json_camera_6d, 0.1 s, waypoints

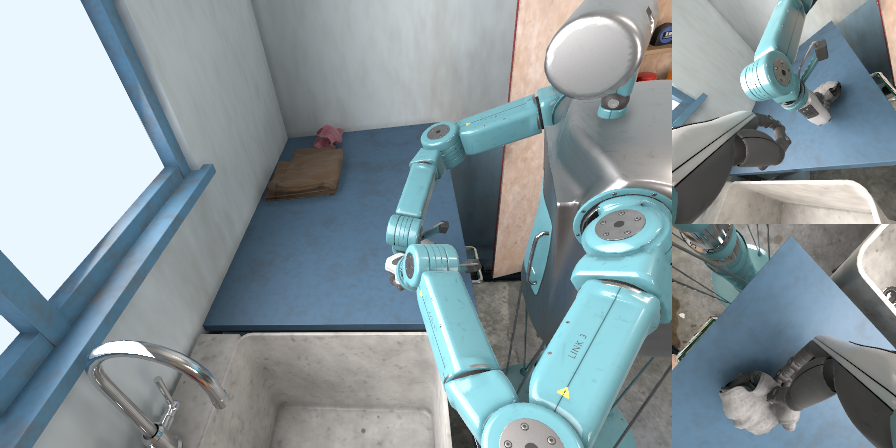R 209 97 1047, 20 -12 97, 7 99 11, 2, tips 16 31 126, 22 49 125, 5 49 124. L 143 145 818, 14 74 66, 42 55 -72, 0, tips 33 -78 95, 29 -110 121, 5 -40 64. Base. Camera 1634, -17 -78 -61
{"right": {"position": [0.209, 0.097, 1.047], "rotation": [0.977, -0.045, -0.210, 0.069, 0.992, 0.107], "gripper": 0.002, "thumb": [0.016, 0.031, 0.126], "index": [0.022, 0.049, 0.125], "middle": [0.005, 0.049, 0.124]}, "left": {"position": [0.143, 0.145, 0.818], "rotation": [0.894, -0.380, 0.236, 0.425, 0.554, -0.716], "gripper": 0.000, "thumb": [0.033, -0.078, 0.095], "index": [0.029, -0.110, 0.121], "middle": [0.005, -0.040, 0.064]}, "base": [0.000, 0.000, 0.000]}

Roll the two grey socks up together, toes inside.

{"right": {"position": [0.209, 0.099, 1.047], "rotation": [0.977, -0.046, -0.209, 0.069, 0.992, 0.107], "gripper": 0.000, "thumb": [0.021, 0.077, 0.103], "index": [0.017, 0.023, 0.110], "middle": [0.005, 0.037, 0.117]}, "left": {"position": [0.143, 0.145, 0.818], "rotation": [0.893, -0.382, 0.239, 0.428, 0.553, -0.715], "gripper": 0.000, "thumb": [0.033, -0.079, 0.095], "index": [0.029, -0.109, 0.121], "middle": [0.005, -0.039, 0.065]}, "base": [0.000, 0.000, 0.000]}
